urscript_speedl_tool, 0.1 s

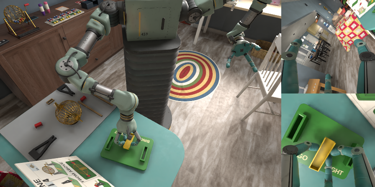R -62 755 352, -5 93 -36, -95 7 31, 25, tips 0 -33 135, 11 9 130, -12 9 131. L 532 490 659, -12 7 -99, -90 41 14, 142, tips 0 82 147, 71 -41 147, -71 -41 147. Base. Camera 1591, 1 74 67, 100 -1 0

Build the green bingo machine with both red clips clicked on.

speedl(in_tool([0.000, 0.000, 0.000, 0.00, 0.00, 0.00]), a=5) # right
rq_move(193) # right
set_thumb([0.000, -0.032, 0.032]) # right
set_index([0.048, 0.028, 0.004]) # right
set_middle([-0.049, 0.025, 0.005]) # right
speedl(in_tool([0.000, 0.000, 0.000, 0.00, 0.00, 0.00]), a=5) # left
rq_move(0) # left
set_thumb([0.000, 0.000, 0.000]) # left
set_index([0.000, 0.000, 0.000]) # left
set_middle([0.000, 0.000, 0.000]) # left
set_base([0.000, 0.000, 0.00])
